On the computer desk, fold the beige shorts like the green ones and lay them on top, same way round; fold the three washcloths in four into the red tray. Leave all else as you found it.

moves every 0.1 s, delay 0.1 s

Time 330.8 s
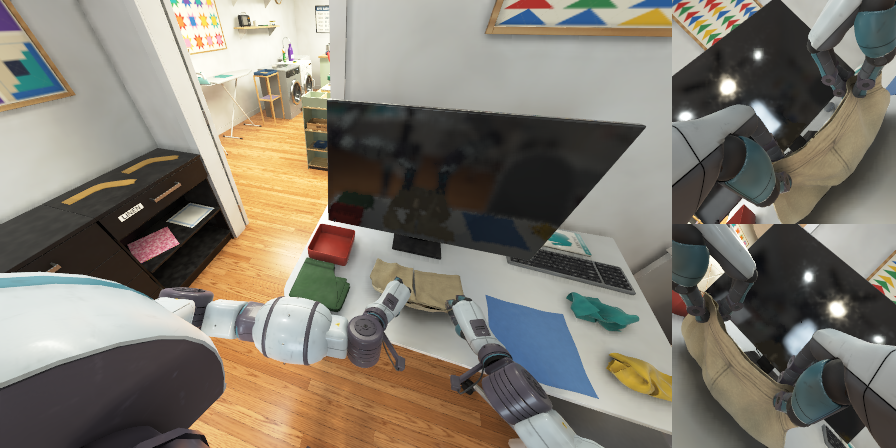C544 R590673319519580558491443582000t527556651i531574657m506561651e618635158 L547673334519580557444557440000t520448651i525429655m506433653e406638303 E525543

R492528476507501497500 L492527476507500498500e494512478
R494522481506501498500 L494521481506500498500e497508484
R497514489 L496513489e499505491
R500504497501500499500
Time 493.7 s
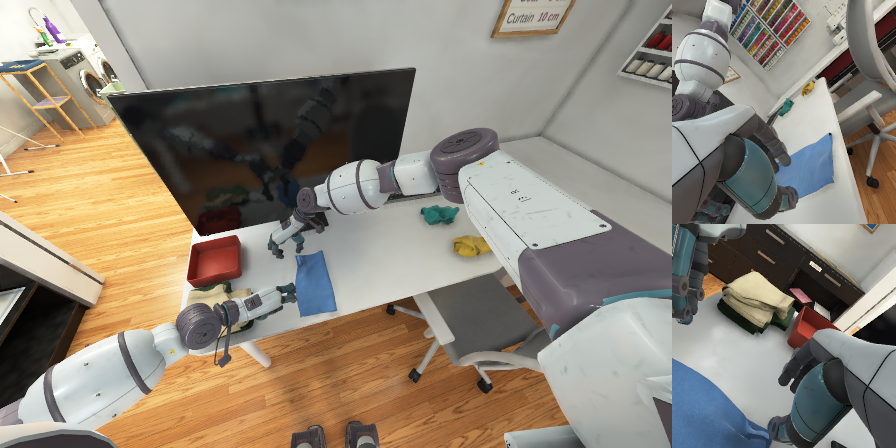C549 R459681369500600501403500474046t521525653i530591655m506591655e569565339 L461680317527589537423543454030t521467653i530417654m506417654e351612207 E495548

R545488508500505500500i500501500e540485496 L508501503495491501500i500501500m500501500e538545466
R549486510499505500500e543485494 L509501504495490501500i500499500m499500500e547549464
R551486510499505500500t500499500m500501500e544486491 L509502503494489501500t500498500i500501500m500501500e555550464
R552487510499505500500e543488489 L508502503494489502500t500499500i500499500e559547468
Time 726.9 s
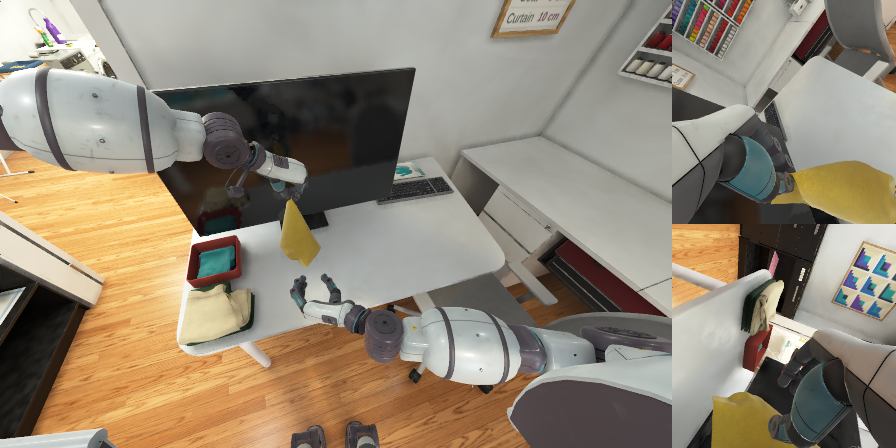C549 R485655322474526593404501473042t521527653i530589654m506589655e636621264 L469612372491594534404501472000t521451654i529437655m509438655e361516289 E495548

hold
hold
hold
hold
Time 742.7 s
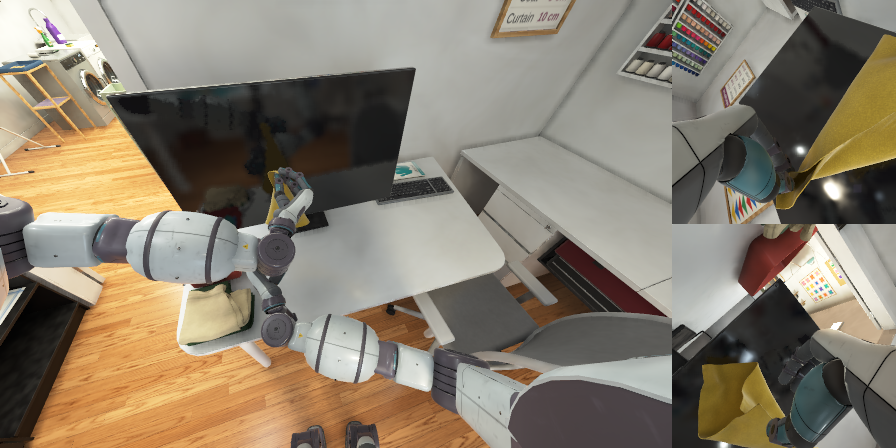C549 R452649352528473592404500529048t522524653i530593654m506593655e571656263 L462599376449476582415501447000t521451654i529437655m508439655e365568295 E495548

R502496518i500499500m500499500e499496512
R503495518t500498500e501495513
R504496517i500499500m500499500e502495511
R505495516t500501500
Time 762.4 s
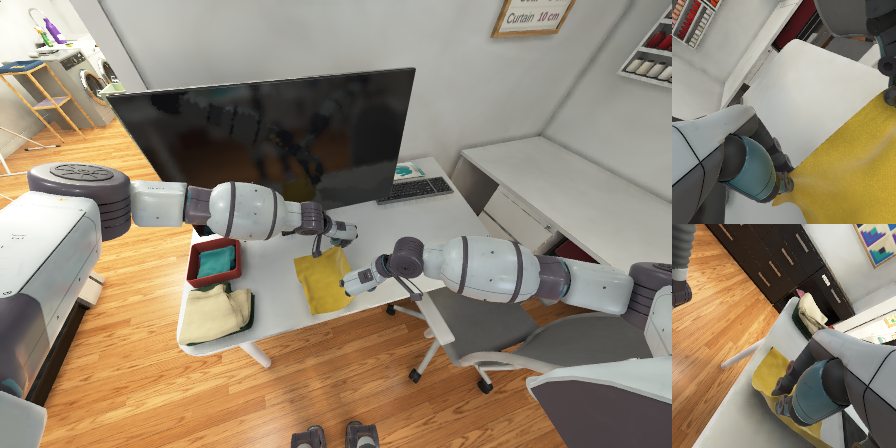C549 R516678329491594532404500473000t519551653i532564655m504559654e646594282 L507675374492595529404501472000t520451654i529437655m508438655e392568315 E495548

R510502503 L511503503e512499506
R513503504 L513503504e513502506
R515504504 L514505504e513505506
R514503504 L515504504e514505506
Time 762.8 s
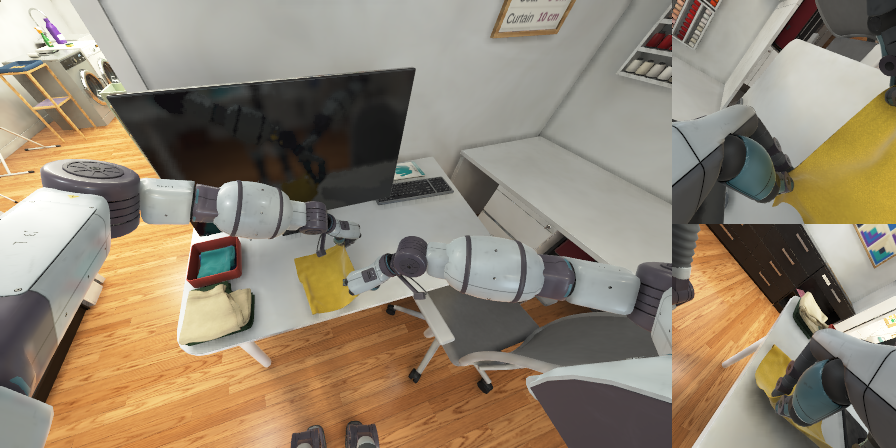C549 R521679330491594532404500473000t519551653i532564655m504559654e648592280 L511676375492595529404501472000t520451654i529437655m508438655e397569318 E495548

R514501504499500500500 L515502504e514503506
R514501504 L514501504499500500500e514502505
R515502504499500499500 L515502504e514502506
R514501505499500499500 L514501505
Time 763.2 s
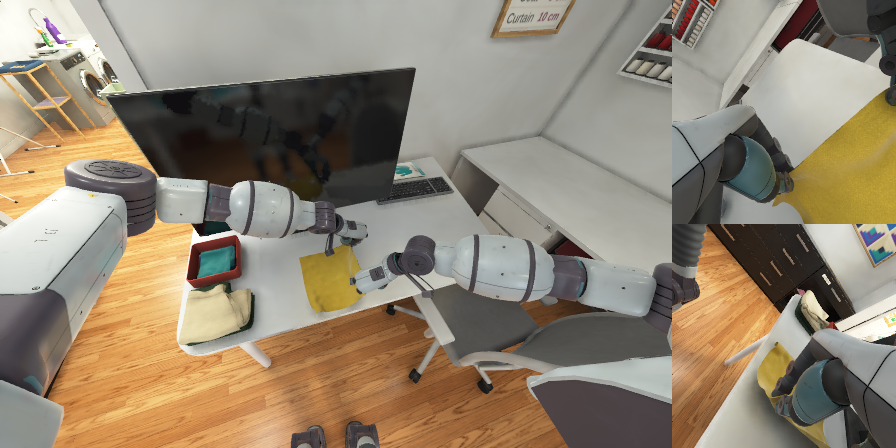C549 R526680332491595531404500473000t519551653i532564655m504559654e650589278 L517677377492596528404500472000t520451654i529437655m508438655e403570320 E495548

R512501504 L513502503
R509500503 L509500503
R505500501 L505499501499500499500
hold
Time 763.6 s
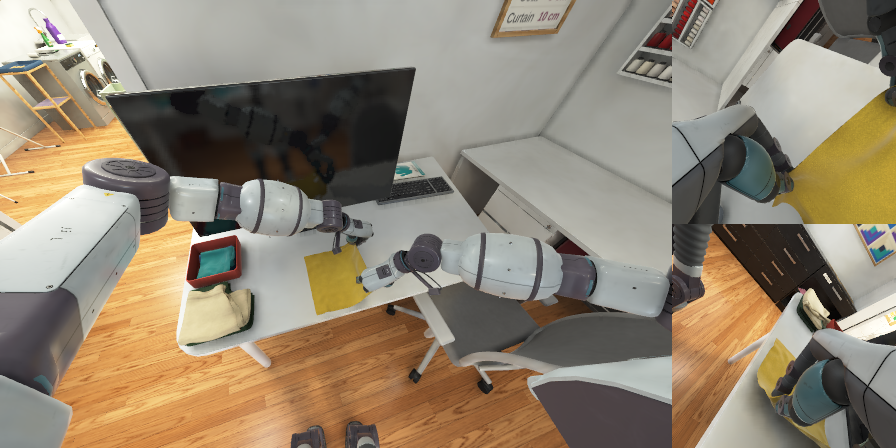C549 R531680333492595530404500473000t519551653i532564655m504559654e652587277 L522678378492596528404500473000t520451654i529437655m508438655e407570322 E495548

hold
hold
hold
hold
hold
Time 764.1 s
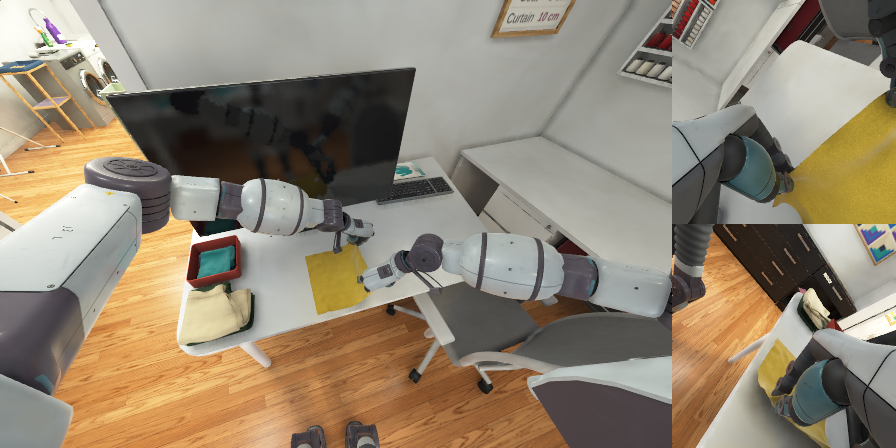C549 R531680333492595530404501473000t519551653i532564655m504559654e652587277 L522678378493596527404501473000t520451654i529437655m508438655e407570322 E495548

R497498499 L496498499
R493495498500500499500 L491496498501500499500
R488492497500500498500e494500509 L486493497501500497500
R485491496499500497500 L484493495501500496500
R483491495500500496500 L482492494501500496500
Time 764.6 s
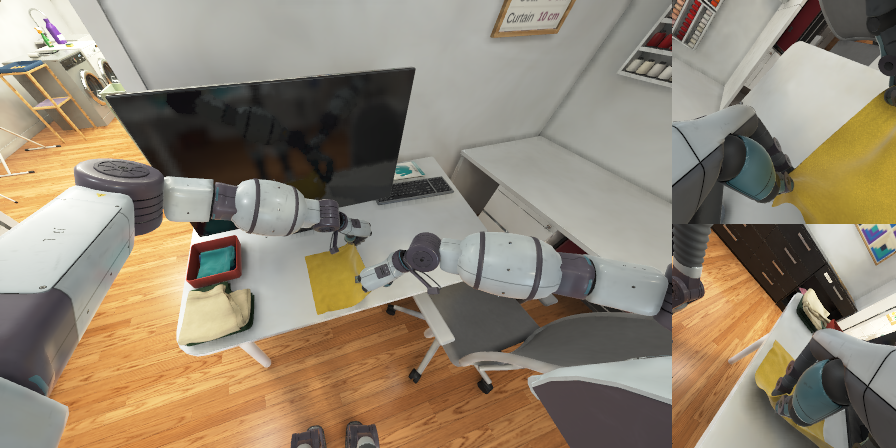C549 R528678332494595530404502473000t519551653i532564655m504559654e650588280 L518676377495596528404503473000t520451654i529437655m508438655e400570319 E495548

R482493494500500496500 L481494493501500496500
R483495495500500496500 L480496494501500496500
R482497495500500496500 L480498495501500495500
R482499495501500495500 L480500495501501494500
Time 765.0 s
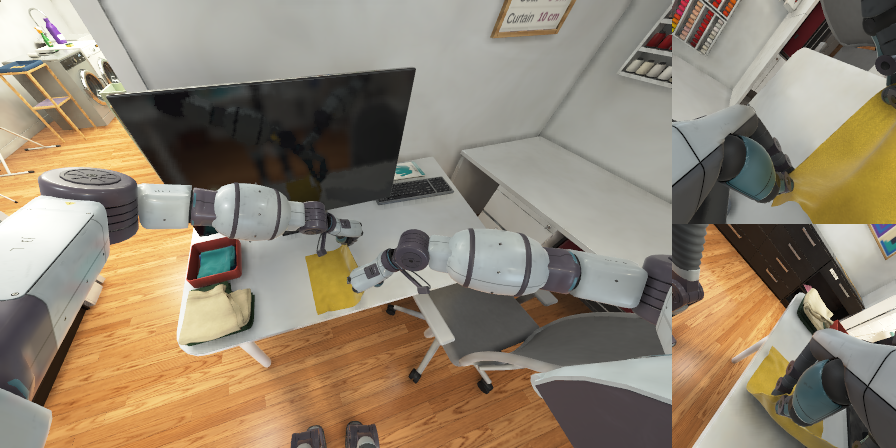C549 R521675330499595530404507473000t519551653i532564655m504559654e645591285 L510673375501595530404509473000t520451654i529437655m508439655e390572313 E495548

R481501494501500494500 L479501494501501493500
R481501495501500494500 L479501493501500493500
R481501494501500494500 L480502494501500493500
R482501495501500494500 L481502494501500492500
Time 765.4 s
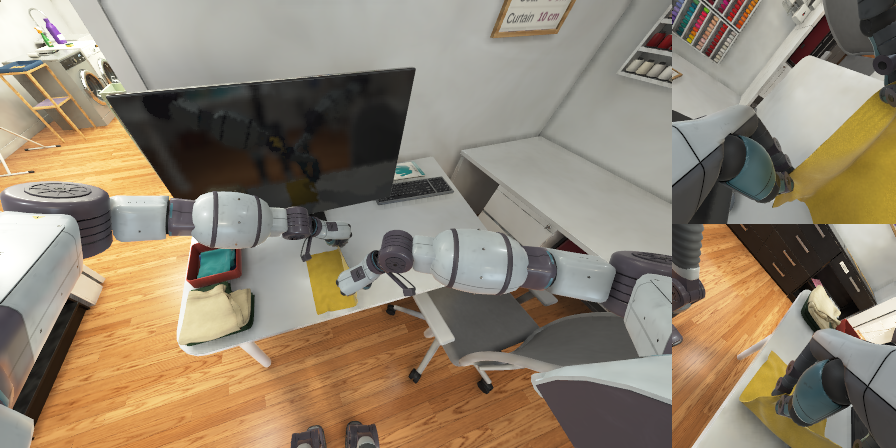C549 R514675328506595531405515473000t519551653i532564655m504559654e638596290 L503673372510594531405518473000t520451654i529437655m508439655e380574306 E495548

R483501495501500494500 L481502495501500492500
R484502495501500494500 L481503495501500493500
R484503495501500494500 L483503495502500493500
R484505495501501494500 L484506494502500493500
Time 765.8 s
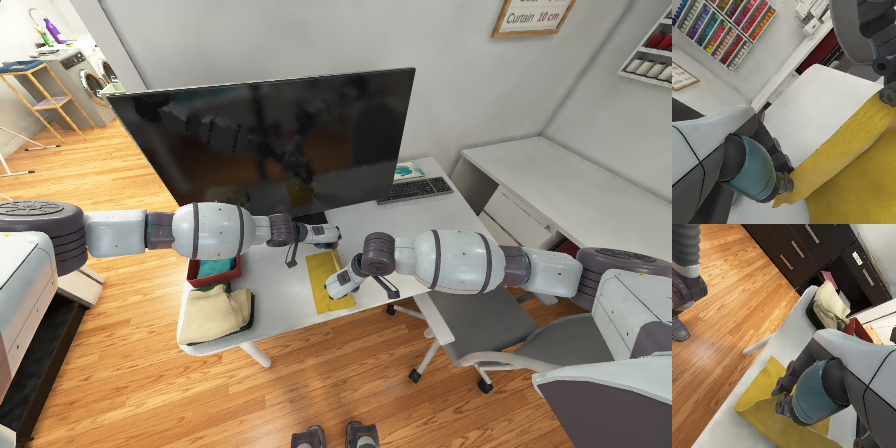C549 R508676326513594532406523473000t519551653i532564655m504559654e632600294 L496674371518593533408527474000t520451654i529437655m508439655e374576300 E495548

R485506495501501494500 L483508494501501492500
R485507495502500494500 L484509496501501492500
R486509496502500494500 L485510496501500493500
R487511495501500494500 L486514495501500493500
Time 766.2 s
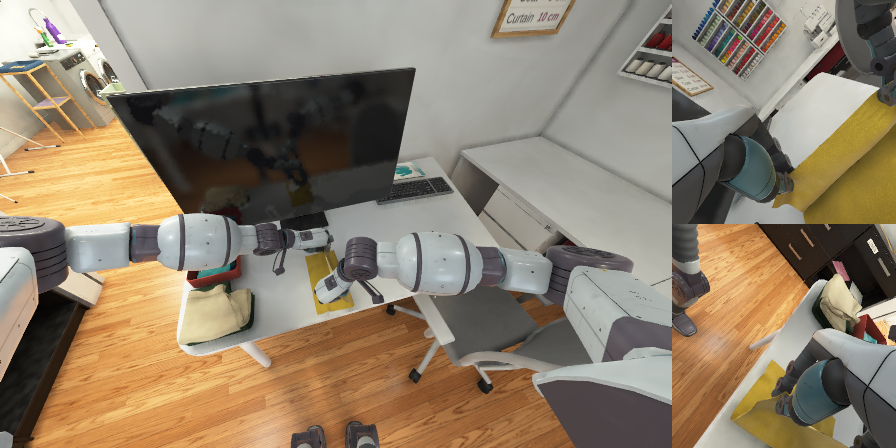C549 R502679324522591534409532474000t519552653i532564655m504559654e621606300 L489677369529589535411539475000t520451654i529437655m508439655e367581292 E495548

R487511495501500494500e477508512 L486513496502500493500
R488510497501500494500 L487512496502500492500
R489510497501500494500 L488512496501500492500
R490510497500501494500 L489511497501501493500
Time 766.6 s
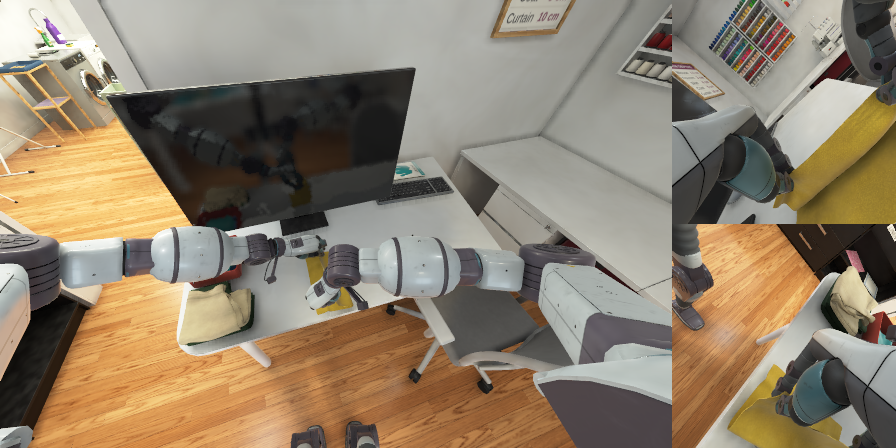C549 R497683323530588536412540475000t519552653i532564655m504559654e612609305 L484682367538585537416548476000t520451654i529437655m508439655e365585287 E495548

R490509496500501494500 L490511498502501493500
R491509497500500495500 L490511497502500493500
R492510497501500495500 L490513496501500493500
R492509498501501495500 L491510498501500493500
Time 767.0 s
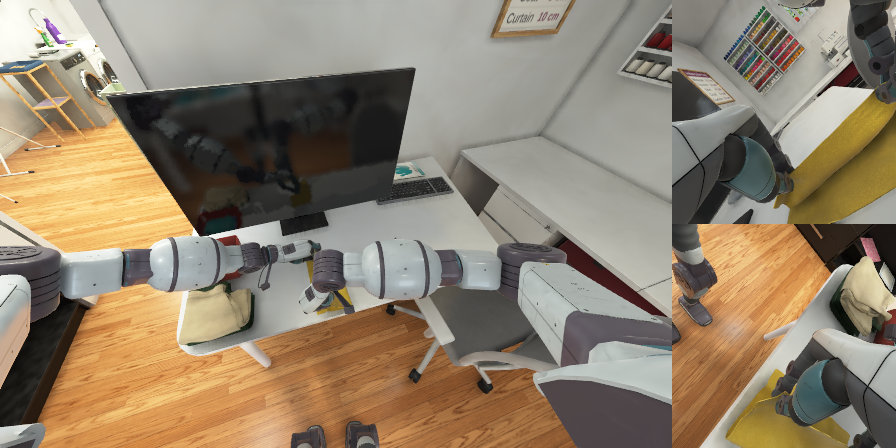C549 R494686321537586535415546476000t520552653i532564655m504559654e606612307 L481686366546581538420556478000t520451654i529437655m508439655e364588285 E495548

R493508498500501495500 L493510498501501494500
R495507499500500496500 L494508498501500495500
R497505499500500497500 L496506498501500496500
L498504499
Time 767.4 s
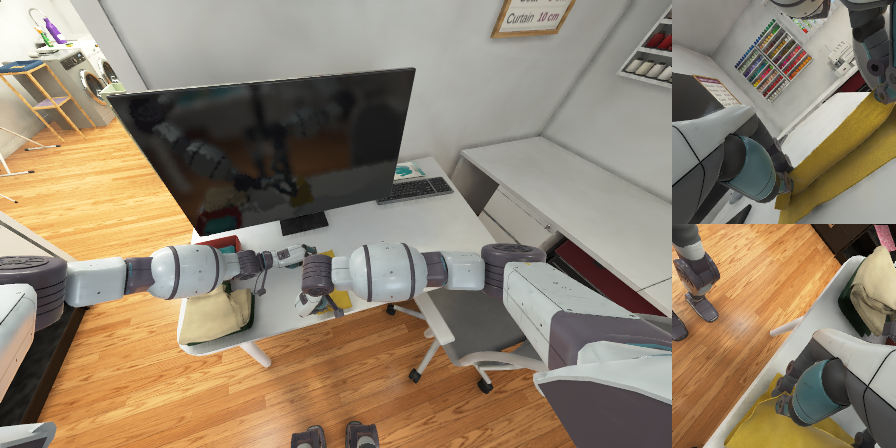C549 R491690321543583536418552477000t520552653i532564655m504559654e599614308 L478689365553575539426563479000t520451654i529437655m508439655e365593283 E495548

R500501499 L500501500501500499500
hold
hold
hold
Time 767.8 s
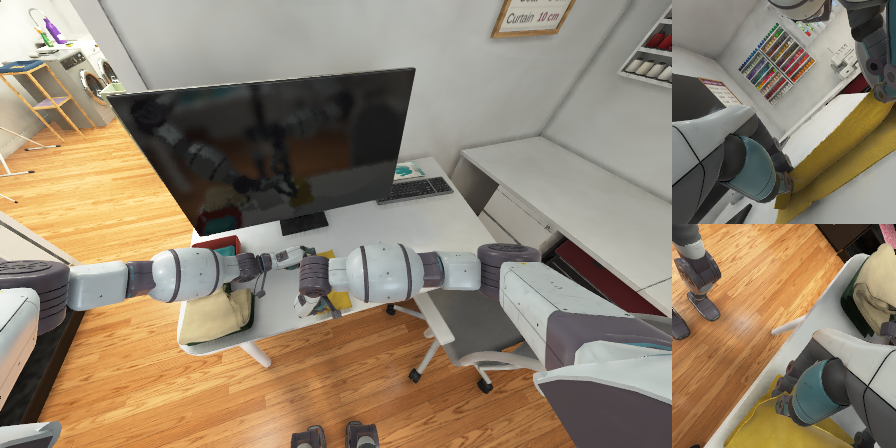C549 R491690321544583536418553477000t520552653i532564655m504559654e598615309 L478690365554574540426565479000t520451654i529437655m508439655e365594282 E495548

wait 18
R498502500 L498501500
R496503499m503491494 L496503499t505464483i499525488
R495503499t505524489i497482492m503495496 L495503499t504473488i499517492m498507495
R496501499t503511496i498492496m502500498 L496502499t502486496i500507497m498502498
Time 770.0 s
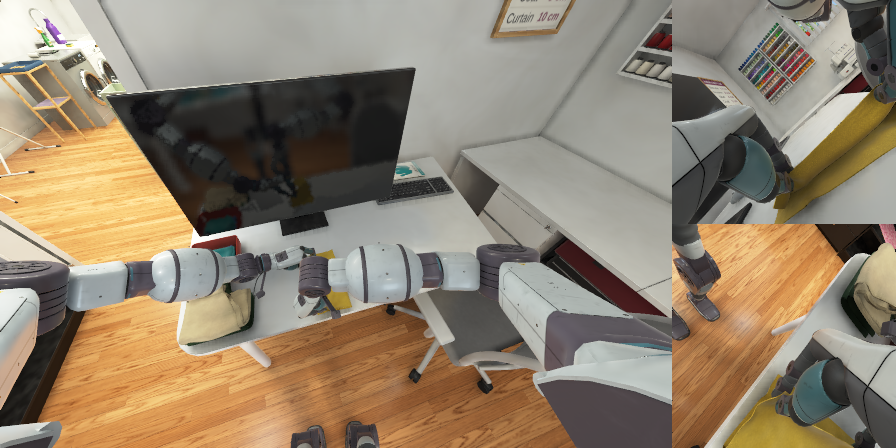C549 R490691320544583535418553477000t520552653i532564655m504559654e597615309 L477691364554574539426564479000t520451654i529437655m508439655e365594282 E495548

R497500499t502497500i498503499m501508500 Lt502500499i501492501m498493500
Rt502499501i499501499m501504500 L499500499t503499500i502498500m499496500
R498499499t502494501i499503499m501507500 L499499499t502503500i501496499m500493500
R498498500t502496501 L497498499t502502500i501499498m500497500
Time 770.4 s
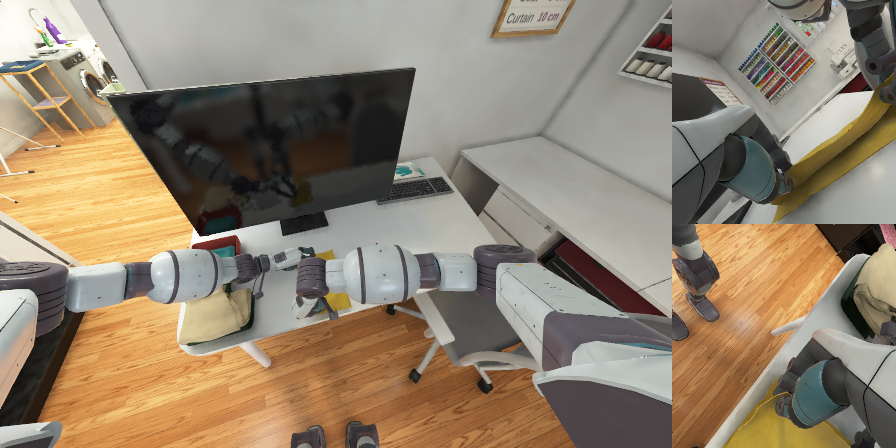C549 R489691320544583536418553477000t520550653i530567655m506566654e596616309 L476691364554574539426565479000t521450653i529432655m506434654e365594282 E495548

R495498499t502493500i500506499m500506500 L495498499t502505500i501495498m500495500
R493499498t501492500i500508500m500507500 L493499499t500507500i500493500m500494500
R490500497t500491499i500510500m500509500 L490500497t499510500i500491501m500491500
R487500496t499490500i500510501m500510501 L487500496t499511500i500490501m500490500
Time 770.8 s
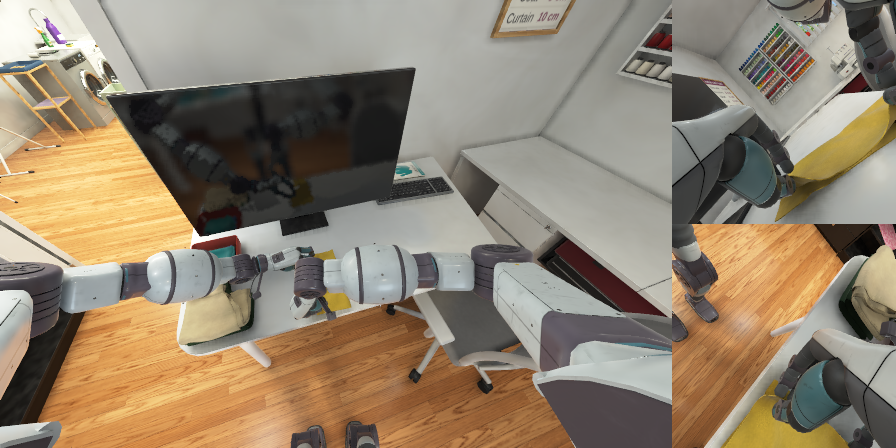C549 R487691319544583535418553477011t522542653i530574654m506574654e594616309 L474690364554574540426565479009t522456653i530427654m506427654e363593281 E495548

R483499495t499492500i500508501m500508501 L483499495t500509500i500491501m500491500
R480497494m500505500 L481497495t500506500
R479495495i500502500 L479495494
R479492494 L480492494
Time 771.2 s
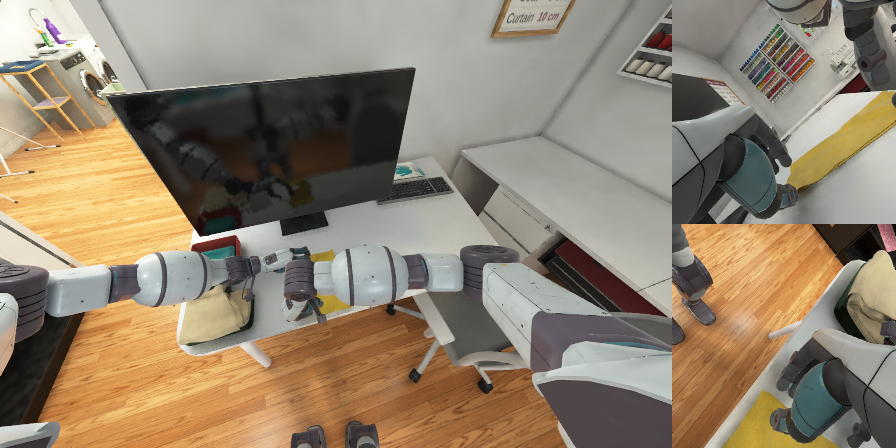C549 R480690317544583536418553477029t521533653i530583655m506583655e586618310 L467690362554574540426565479029t521466653i530417655m506417654e359590277 E495548

R483487495 L482488495
R487484496 L487484497
R493489498 L493489498
R497496499
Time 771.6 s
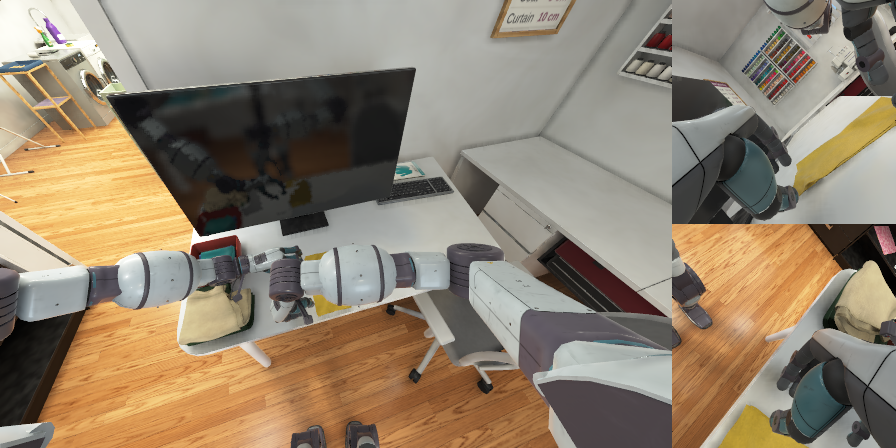C549 R473685316544583536418553477030t521533653i530583655m506583654e581618312 L460685360554574540426565480030t521467653i530417655m506417654e355585274 E495548

L500500500
hold
hold
hold
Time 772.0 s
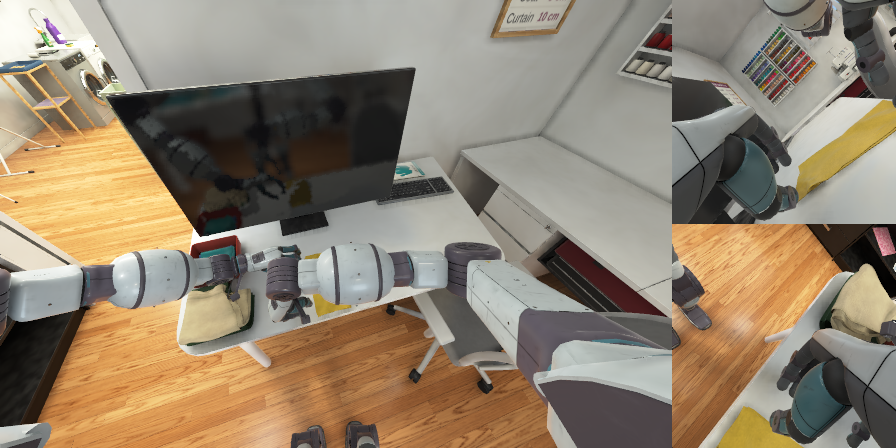C549 R473684316543583536418553477030t521533653i530583655m506583654e581618312 L460684360554574540426565479030t521467653i530417655m506417654e355585274 E495548

R502498500499500502500 L500498499499500503500m500499500
R504496501498500505500m500499500 L499494499497500506500t500501500i500499500
R506493503496501509500 L499490498496501510500t500502500m500498500
R507493503494501511500t500501500i500499500 L499489496495501513500m500499500
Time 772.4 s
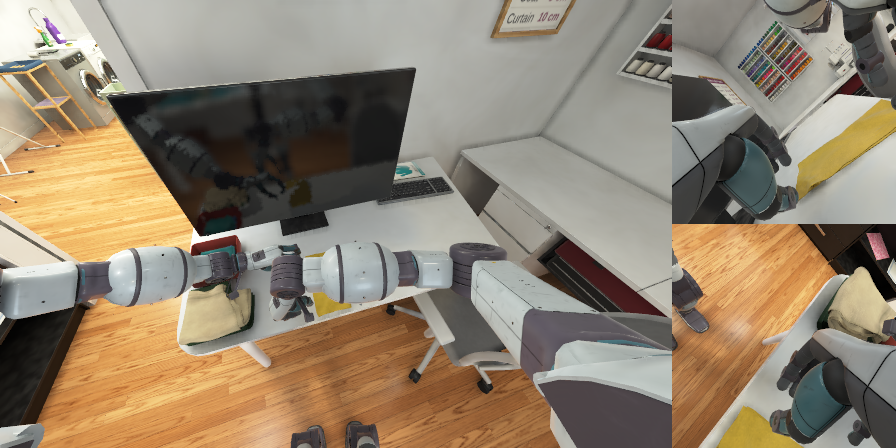C549 R474683316538586533415547476029t521533653i530583655m506583654e586618311 L459682359548579537422558478031t521468653i530416655m506416654e353580275 E495548

R509493504494501512500 L499488495494501514500t500502500i500498500m500498500
R510494504494501513500m500499500 L499488495494501515500m500499500
R510495504493501513500i500499500 L499489494494501516500t500502500i500497500m500498500
R510496504493501513500t500501500 L500489494493501516500i500499500
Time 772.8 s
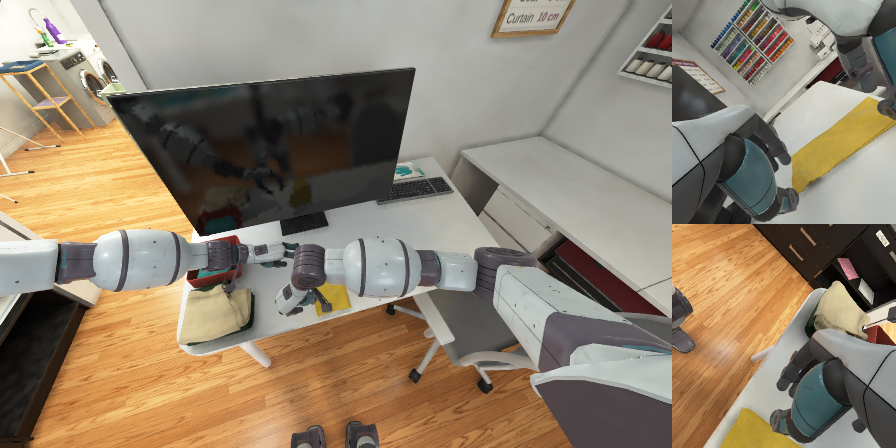C549 R477681317523594524408529473028t521534653i530582655m506582654e599617306 L458678357531590530411539475035t521470653i530414655m506414654e353566280 E495548

R510496505493501514500t500504500i500498500 L501490493493501516500t500503500i500498500m500498500
R510498504494502513500t500501500i500499500e531494485 L501492494493500515500t500501500
R510500504495507509500 L501494492493495511500t500503500i500497500m500497500
R509501505496512505500t500499500m500499500 L500495491492489506500t500501500i500499500m500499500
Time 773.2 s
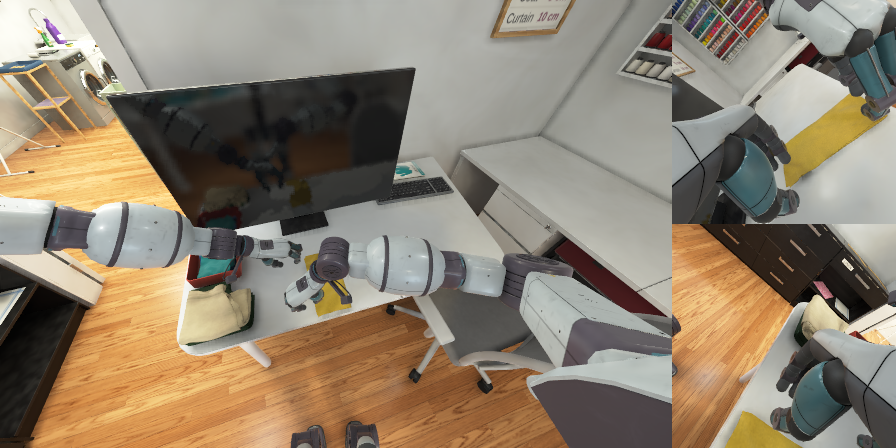C549 R480680319508598516404511476025t521536653i530581655m506581654e610615300 L457675354512597522406519471039t521472653i530412655m506412654e357549290 E495548

R508502504496516503500 L499496488492486503500t500504500i500496500m500496500
R507503504497517502500i500499500 L499495488493486502500t500501500i500499500m500499500
R508503505497516501500 L500496487493486503500t500504500i500496500m500496500
R510505504496516501500t500501500m500499500 L502497487493486503500t500501500i499500500m500499500e490513486
